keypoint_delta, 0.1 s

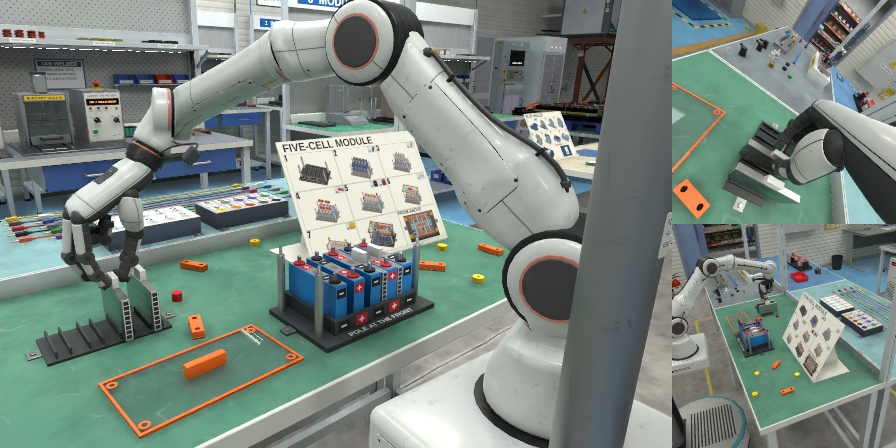R -376 335 782, 0 100 0, -79 0 -62, 12, tips 22 50 177, 33 83 178, 9 83 178, -14 57 93, -30 55 85. Base. Camera 438, 0 30 95, 100 -1 0

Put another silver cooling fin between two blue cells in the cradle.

R500500500490499493509499507t500505500i500494500m500495500r500500500l500500500 B500500500
